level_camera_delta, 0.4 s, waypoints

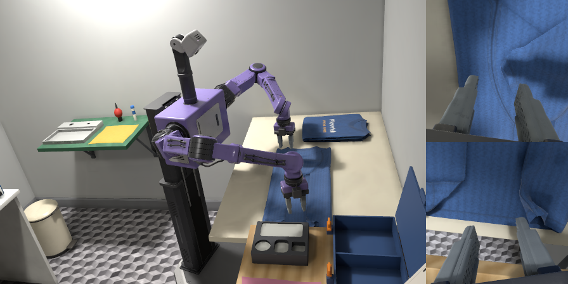R 164 965 1227, 0 100 -1, 100 0 7, 44. L 208 965 1734, 0 100 0, 90 0 -43, 44. Base. Camera 1068, -8 45 89, 99 17 0

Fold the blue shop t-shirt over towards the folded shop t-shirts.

R470508511501555500500 L555504457500523500500 B500500500
